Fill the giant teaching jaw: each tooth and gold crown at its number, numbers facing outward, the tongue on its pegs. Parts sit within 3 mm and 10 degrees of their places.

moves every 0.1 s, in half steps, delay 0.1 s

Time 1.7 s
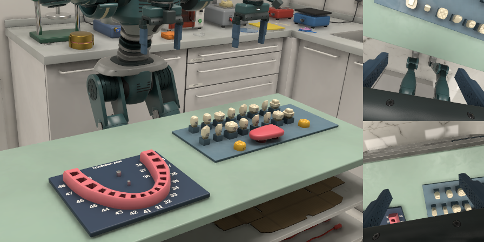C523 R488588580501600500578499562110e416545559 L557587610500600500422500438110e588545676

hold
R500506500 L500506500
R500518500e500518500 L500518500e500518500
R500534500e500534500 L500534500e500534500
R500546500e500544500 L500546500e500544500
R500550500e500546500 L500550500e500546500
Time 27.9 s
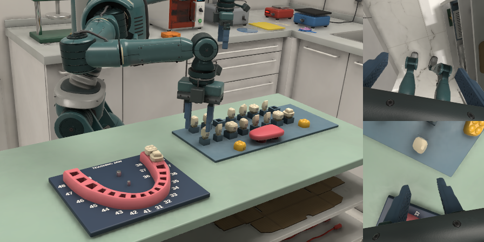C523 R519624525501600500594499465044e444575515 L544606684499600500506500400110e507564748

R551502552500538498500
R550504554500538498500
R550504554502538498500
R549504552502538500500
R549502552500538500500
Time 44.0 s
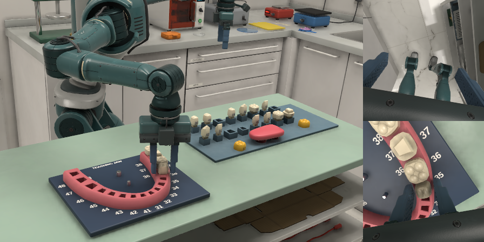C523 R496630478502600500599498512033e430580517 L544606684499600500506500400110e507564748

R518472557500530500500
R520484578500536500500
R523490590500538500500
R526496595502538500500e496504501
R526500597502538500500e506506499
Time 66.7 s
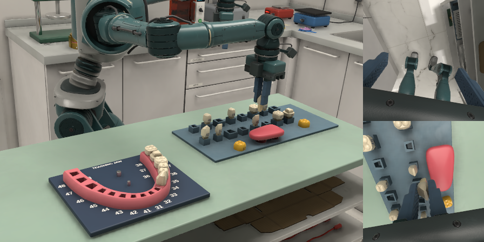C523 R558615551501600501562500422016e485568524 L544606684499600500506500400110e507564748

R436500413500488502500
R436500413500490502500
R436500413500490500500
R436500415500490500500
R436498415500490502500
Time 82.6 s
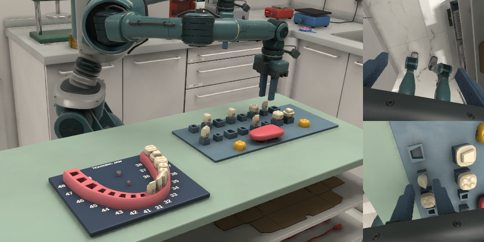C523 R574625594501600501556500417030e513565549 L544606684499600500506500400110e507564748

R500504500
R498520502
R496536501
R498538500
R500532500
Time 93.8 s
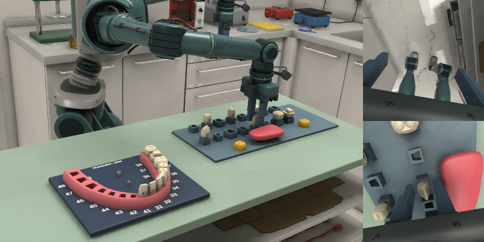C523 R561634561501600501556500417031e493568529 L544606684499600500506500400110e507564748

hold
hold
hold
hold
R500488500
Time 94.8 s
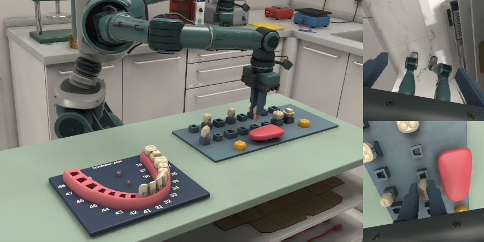C523 R560622559501600501555500416016e490565528 L544606684499600500506500400110e507564748

R449452434500510500500
R443470423500510502500
R441486420500510502500
R439496420500510502500
R439500420500510500500
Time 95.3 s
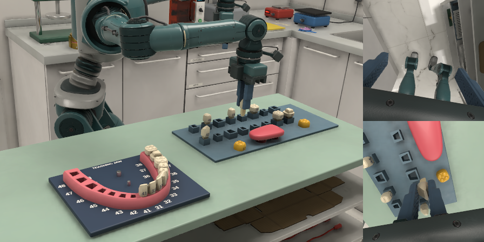C523 R544615539501600501547500412016e471568518 L544606684499600500506500400110e507564748

R440500418498510500500
R439500420498510502500
R439500420500510502500
R439500420500510500500
R439502420500510500500
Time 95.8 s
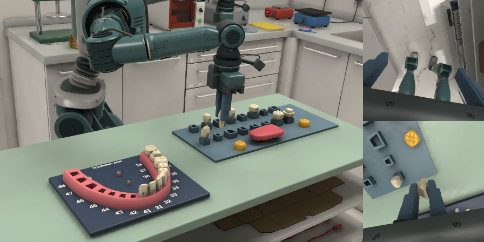C523 R528615516501600500538500408016e453575515 L544606684499600500506500400110e507564748

R439500420500510502500e455526501
R439500420500510502500e461526502
R439500420498510500500e465524503
R439500420498510500500
R439500420500510502500
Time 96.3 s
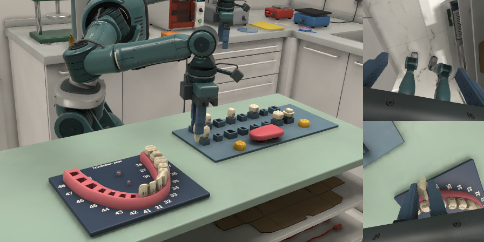C523 R511615494502600500529500404016e442582516 L544606684499600500506500400110e507564748

R439500420500510502500
R439502420498510500500e478488501
R439502420498510500500e480482501
R439502420498510500500e492488499
R441506420498510500500e500498500
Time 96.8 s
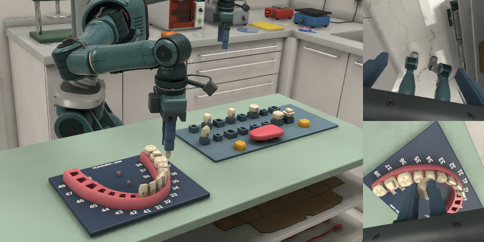C523 R495615471501600500520500402016e437580516 L544606684499600500506500400110e507564748

R441506420500510500500
R445506423500510500500
R458504441498508502500
R472502461498506502500
R489500480
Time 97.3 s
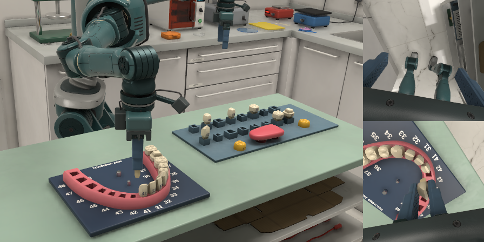C523 R481617453501600500511500401016e441578515 L544606684499600500506500400110e507564748

hold
hold
R500500500
R500502500
R500512500498502500500
R500524500
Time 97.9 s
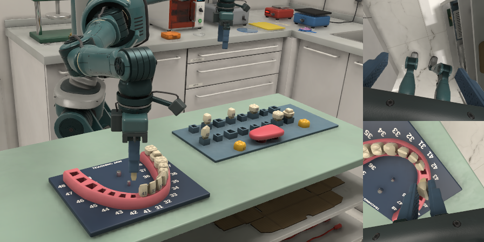C523 R481617452501600500511499401016e441578515 L544606684499600500506500400110e507564748

R500536500
R500544500500500498500
R500542500
R500536500
R500528500
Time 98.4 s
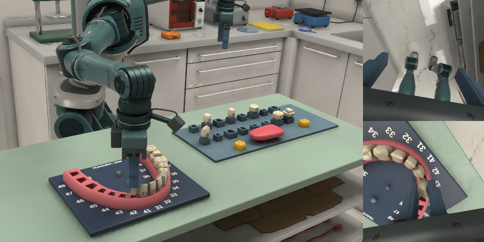C523 R481628452501600499510499401016e439579516 L544606684499600500506500400110e507564748

R498522500
R500518500
R500512498e504512501
R500506500e502510500
hold
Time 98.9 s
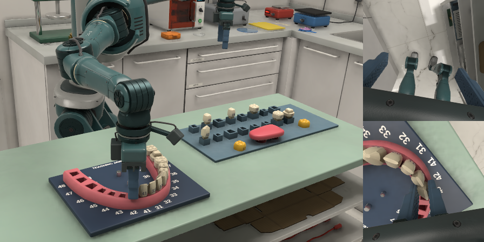C523 R481633452502600499510499401016e439581516 L544606684499600500506500400110e507564748

hold
R500504500500500500510
hold
hold
hold
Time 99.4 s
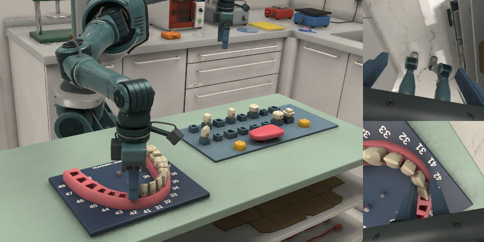C523 R481633452502600499510499401026e438581516 L544606684499600500506500400110e507564748

R500498500
hold
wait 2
R500472500500500500509
R503446505
R514452528500494500500
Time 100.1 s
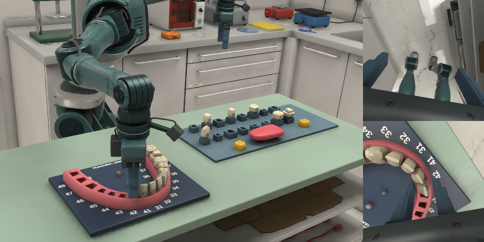C523 R481627453502600499510499401035e438580516 L544606684499600500506500400110e507564748

R526470553500488502500
R537484572500486502500
R545490588502486500500e472518508
R547496592502486500500
R547500592502484500500
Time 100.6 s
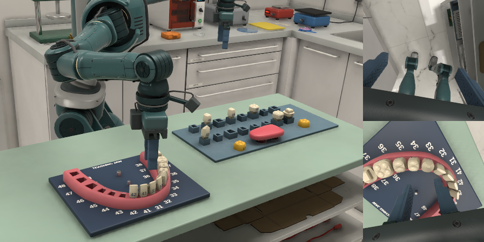C523 R492622473501600498523498403035e431583518 L544606684499600500506500400110e507564748

R544502594502484500500
R546502594502486500500e502508500
R547502592502486500500
R549500592502486500500
R549502592502486500500
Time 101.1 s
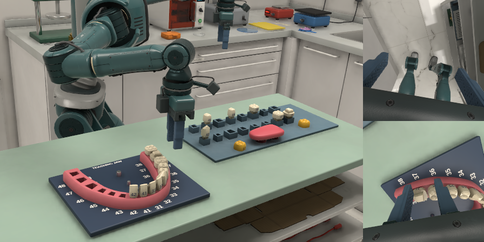C523 R504622499501600499537498407035e432583517 L544606684499600500506500400110e507564748

R549504592502486500500
R547506592502486498500
R547506592502484498500e537492494
R547508592502484500500e550490493
R545510588502486500500e554484494
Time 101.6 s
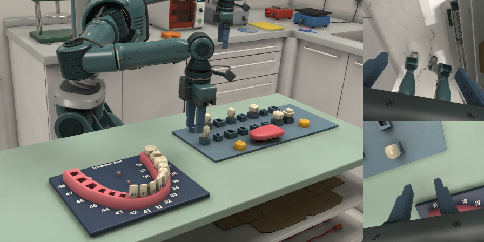C523 R517624524501600500550499413035e442580515 L544606684499600500506500400110e507564748

R534510568502488500500
R522506544502492500500
R511502522
R503502507500498498500
hold
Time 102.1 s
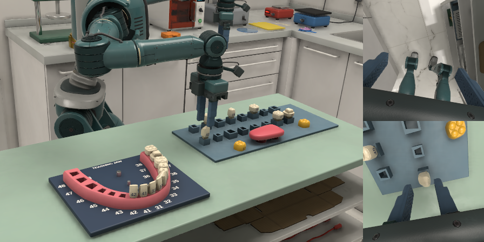C523 R522625536501600500555500417035e449577515 L544606684499600500506500400110e507564748

hold
R502520498
R503542496500498500500
R503542496
R500532500
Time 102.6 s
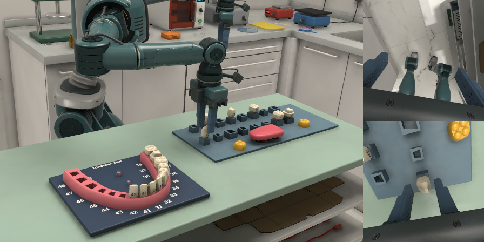C523 R522632535501600500556500417035e449577515 L544606684499600500506500400110e507564748

R500516500
R500506500
hold
hold
R500500500500500500465
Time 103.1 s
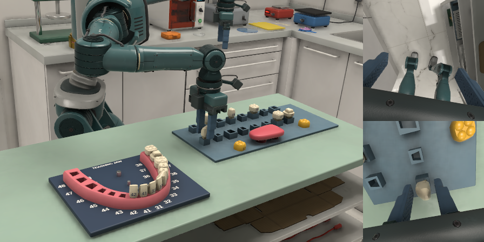C523 R522634535501600500556500417035e449577515 L544606684499600500506500400110e507564748

hold
hold
hold
hold
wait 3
R500476500
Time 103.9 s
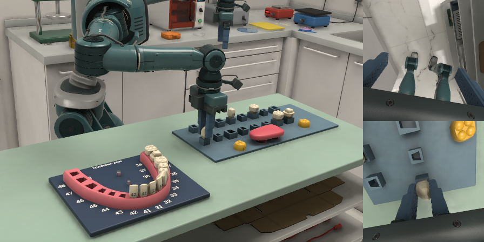C523 R522634535501600500556500417020e449577515 L544606684499600500506500400110e507564748

R499450496500502500500
R486432476500510500500
R471426453500518500500
R462438433500520500500e467516503
R455460422500520502500e465522505
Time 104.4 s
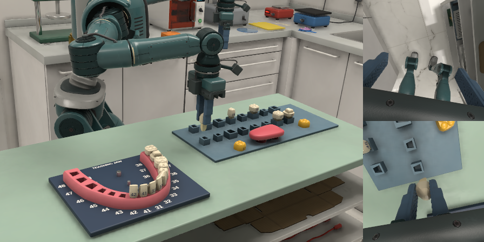C523 R518619528502600500548499413020e443579515 L544606684499600500506500400110e507564748

R454482420500520502500
R452496420500520502500e459500506
R450500419500520502500e459486506
R452498418500520500500e461478506
R454498418498520500500e465480507
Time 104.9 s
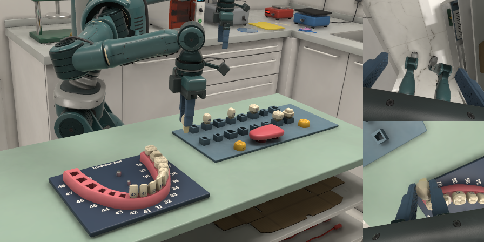C523 R505615505501600501531501405020e432578517 L544606684499600500506500400110e507564748

R454500420498520500500e473482506
R454500420498520500500
R454500418498520500500
R454502418500520500500
R454504420500520500500
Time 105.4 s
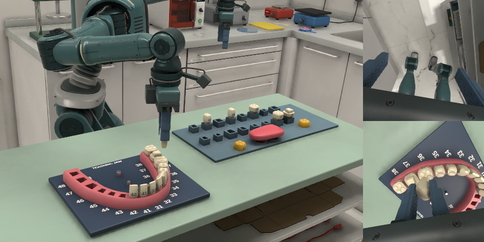C523 R493615482501600501512500401020e427575518 L544606684499600500506500400110e507564748

R454506420498520502500
R454506420498520502500e517502496
R454506420498520500500
R455506422498520500500
R467502440498516502500
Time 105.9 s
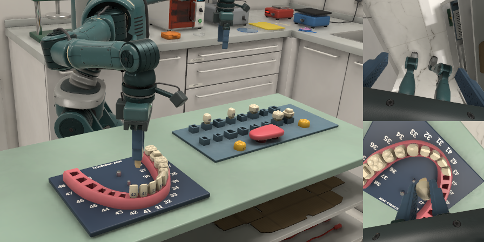C523 R480617460502600500492500400020e432574517 L544606684499600500506500400110e507564748

R479500462500512502500
R491500482500508500500
hold
R500500498498500500500
hold
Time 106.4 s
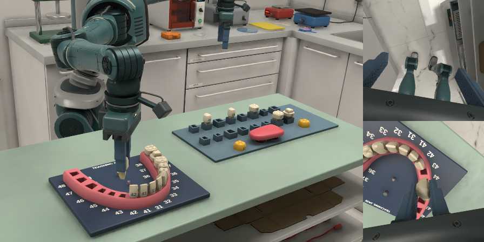C523 R476617453501600500484500401020e436574516 L544606684499600500506500400110e507564748

R500502500
R500514500
R500528500500498502500
R500540500
R500544500
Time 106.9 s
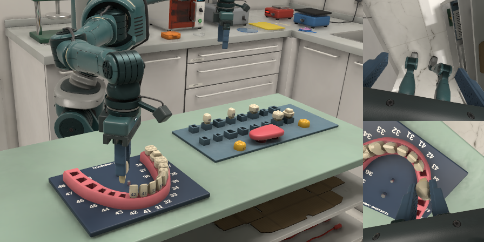C523 R476621452500600499485499401020e435574516 L544606684499600500506500400110e507564748

R500542500
R500536500
R500528500
R500522500
R500518500
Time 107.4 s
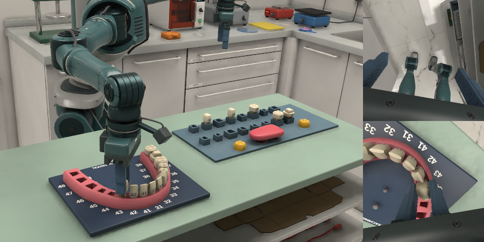C523 R476631453500600499485499401020e435575516 L544606684499600500506500400110e507564748

R500512500
R500506500
hold
R500504498500500500500
hold
R500504500500500500510
hold
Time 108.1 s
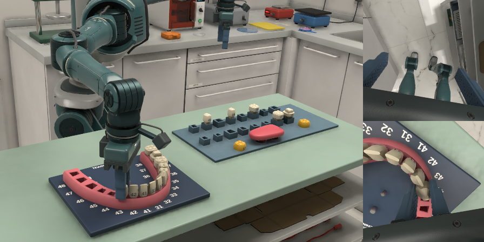C523 R476633453500600499485499401020e434576516 L544606684499600500506500400110e507564748

hold
hold
hold
hold
R502488500500500500505e502506498
R500476500
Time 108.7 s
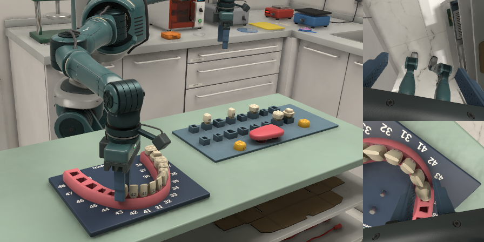C523 R476633453500600499485499401031e434576516 L544606684499600500506500400110e507564748

R500464500
R501458504
R516464527500494500500
R531478551500486500500
R542488571500484500500
